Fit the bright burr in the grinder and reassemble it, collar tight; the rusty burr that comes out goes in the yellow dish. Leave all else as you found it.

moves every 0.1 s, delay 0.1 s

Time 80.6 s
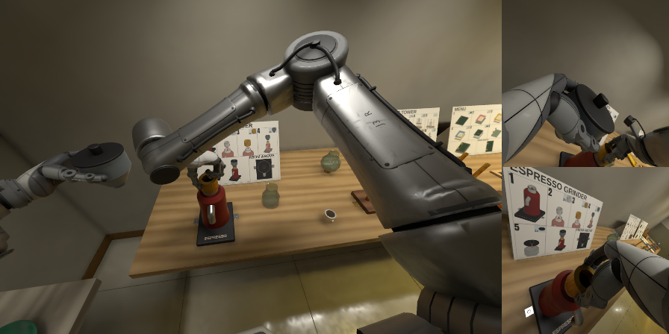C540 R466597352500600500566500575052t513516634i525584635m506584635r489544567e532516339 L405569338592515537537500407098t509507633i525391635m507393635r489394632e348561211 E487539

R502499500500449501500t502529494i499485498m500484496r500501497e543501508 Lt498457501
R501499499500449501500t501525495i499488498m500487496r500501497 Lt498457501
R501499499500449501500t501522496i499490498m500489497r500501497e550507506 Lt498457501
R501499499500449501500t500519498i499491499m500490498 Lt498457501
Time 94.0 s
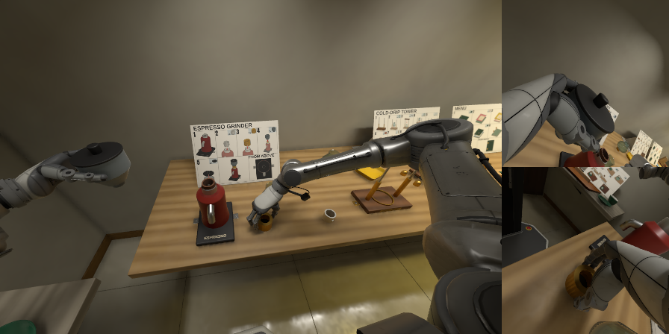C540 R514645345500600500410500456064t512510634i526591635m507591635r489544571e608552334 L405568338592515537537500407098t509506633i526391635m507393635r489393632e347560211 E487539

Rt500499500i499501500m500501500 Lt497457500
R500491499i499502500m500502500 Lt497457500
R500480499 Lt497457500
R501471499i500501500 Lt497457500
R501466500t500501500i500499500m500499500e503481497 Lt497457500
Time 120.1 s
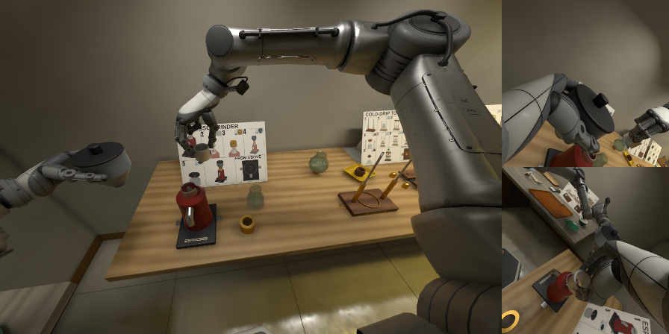C540 R466564352500600500409500459035t514526634i526578635m507577635r489547560e573509338 L405568338592515537537500407098t509506633i525391635m507393635r489393632e350560211 E487539

Rt501533489 Lt496456500 B502534500
Rt500532489 Lt496456500 B501526500
Rt500532489 Lt496456500 B501518500
Rt500533489m500485495 Lt496456500 B501510500
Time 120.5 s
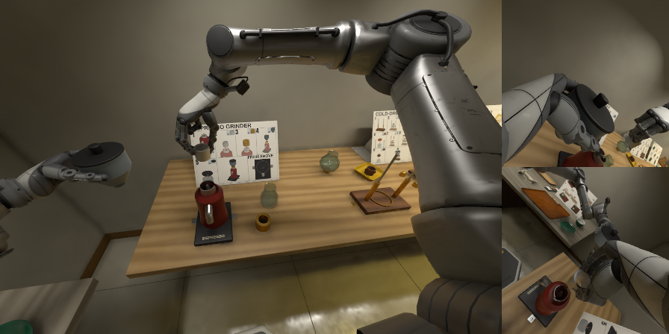C540 R466564352500600500409500459035t514526634i526578635m507577635r489547560e572509338 L406568338592515537537500407098t509506633i525391635m507393635r489393632e349560211 E487539

Rt500533489 Lt496456500
Rt500533489 Lt496456500
Rt500532489 Lt496456500
Rt500532489 Lt496456500
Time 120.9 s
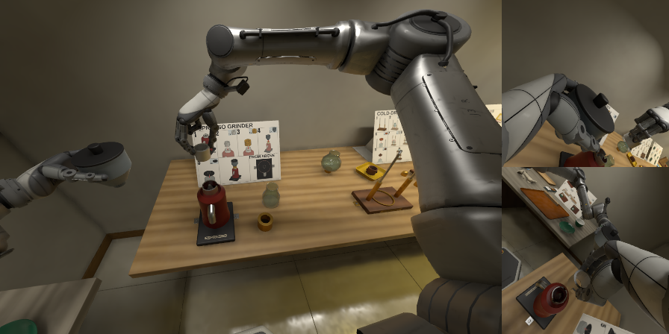C540 R466564352500600500409500459035t514526634i526578635m507577635r489547560e570509338 L405568338592515537537500407098t509506633i525391635m507393635r489393632e347560211 E487539

Rt500532489 Lt496456500
Rt500532489 Lt496456500
Rt500532489 Lt496456500
Rt500532489 Lt496456500
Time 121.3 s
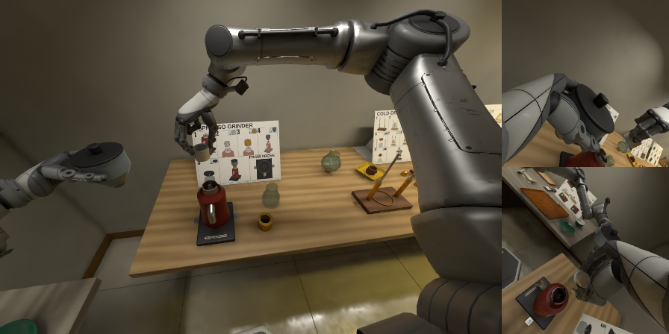C540 R465564352500600500409500459035t514526634i526578635m507577635r489547560e570509338 L405568338592515537537500407098t509506633i525391635m507393635r489393632e348560211 E487539

Rt500532489 Lt496456500
Rt500532489 Lt496456500
R501503499t500532489 Lt496456500
R501513499t500532489 Lt496456500
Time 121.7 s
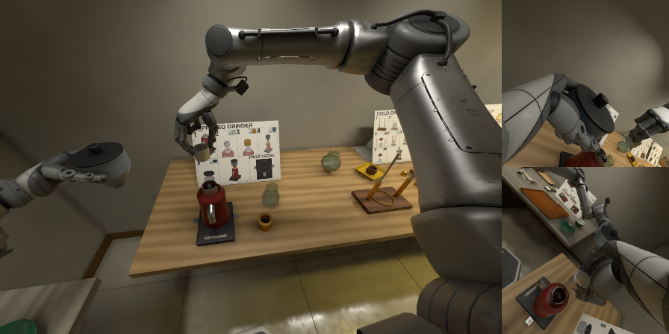C540 R465564352500600500409500459035t514526634i526578635m507577635r489547560e570509338 L405568338592515537537500407098t509506633i525391635m507393635r489393632e347560211 E487539

R501524499t500532489 Lt496456500
R501533499t500532489e497513506 Lt496456500
R501536498t500532489 Lt496456500
R502535498t500532489 Lt496456500
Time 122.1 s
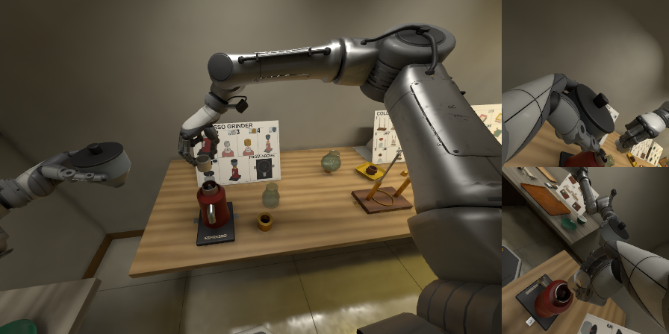C540 R465576352500600500409500459035t514526634i526578635m508577635r489547560e570513340 L405568338592515537537500407098t509506633i525391635m507393635r489393632e347560211 E487539

R502529498t500532489 Lt496456500
R502521499t500532489 Lt496456500
R501514499t500532489 Lt496456500
R501511498t500532489e496504502 Lt496456500
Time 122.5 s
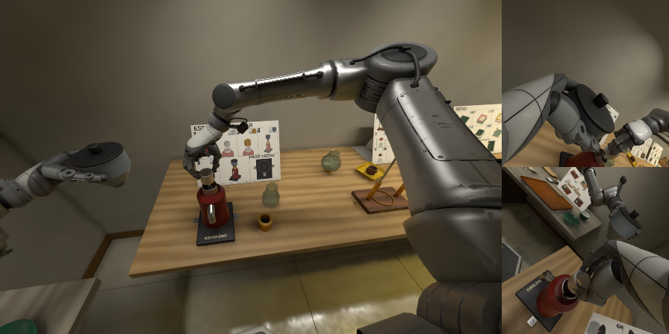C540 R465588352500600500409500459035t514526634i526578635m508577635r489547560e570519342 L405568338592515537537500407098t509506633i525391635m507393635r489393632e347560211 E487539

R501507499t500532489 Lt496456500
R501502499t500532489 Lt496456500
Rt500532489 Lt496456500
Rt500532489 Lt496456500
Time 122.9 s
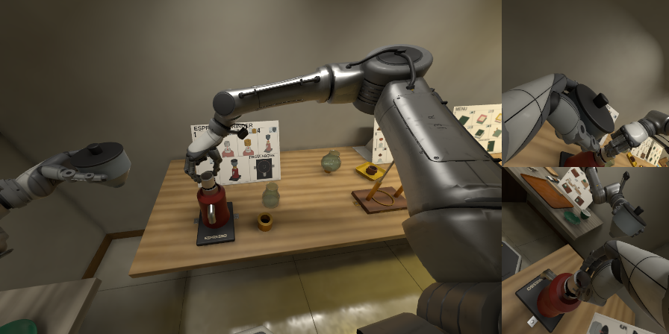C540 R465592352500600500409500459035t514526634i526578635m508577635r489547560e569520342 L405568338592515537537500407098t509506633i525391635m507393635r489393632e347560211 E487539

Rt500532489 Lt496456500
Rt500532489 Lt496456500
Rt500532489 Lt496456500
Rt500532489 Lt496456500
Rt500532489 Lt496456500
R502499500500500499500t500532489 Lt496456500
R503499501498501498500t500532489 Lt496456500
R503499501497501499500t500532489 Lt496456500
R502502501t500532489 Lt496456500
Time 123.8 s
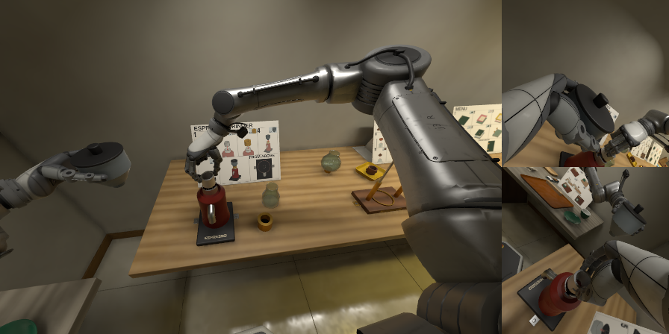C540 R466592353502600498408501460035t514526634i526578635m508577635r489547560e569520343 L405568338592515537537500407098t509506633i525391635m507393635r489393632e347560211 E487539

R501504500t500532489 Lt496456500
R501504499t500532489 Lt496456500
R502504499t500532489 Lt496456500
R502504499t500532489 Lt496456500
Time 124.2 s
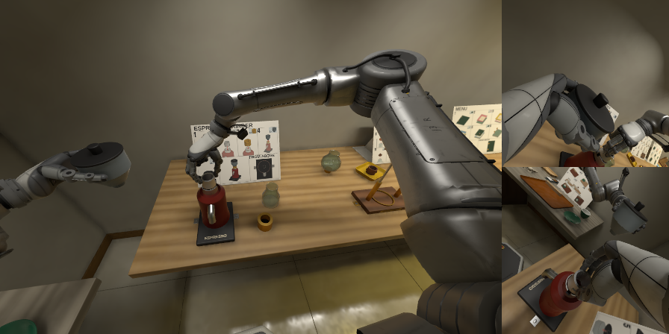C540 R466594353502600497408500460035t514526634i526578635m508577635r489547560e568522343 L405568338592515537537500407098t509506633i525391635m507393635r489393632e347560211 E487539

R501504499t500532489 Lt496456500
R501505499t500532489 Lt496456500
R501505499t500532489 Lt496456500
R502504499t500532489 Lt496456500
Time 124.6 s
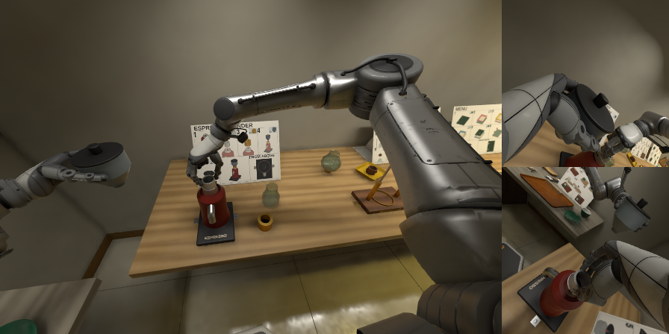C540 R466596353501600497408500460035t514526634i526578635m508577635r489547560e568523344 L405568338592515537537500407098t509506633i525391635m507393635r489393632e347560211 E487539

R502504499t500532489 Lt496456500
R501504499t500532489 Lt496456500
R501504499t500532489 Lt496456500
R502504499t500532489 Lt496456500
